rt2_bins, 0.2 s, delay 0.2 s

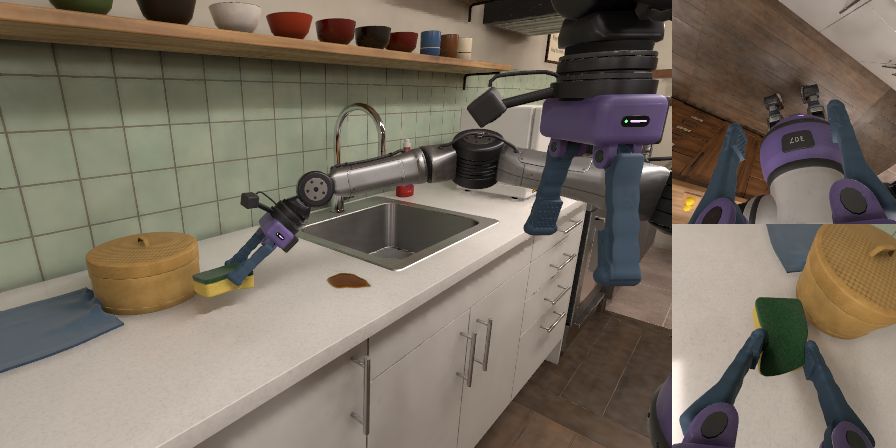R 773 -364 69, 70 25 -67, 33 -94 0, 44. L 377 -7 247, 0 0 -100, 0 -100 0, 100. Camera 579 317 367, 1 -96 -30, -100 0 -1

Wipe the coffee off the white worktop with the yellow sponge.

0 108 99 128 128 128 136 146 128 128 128 128 128 128 0
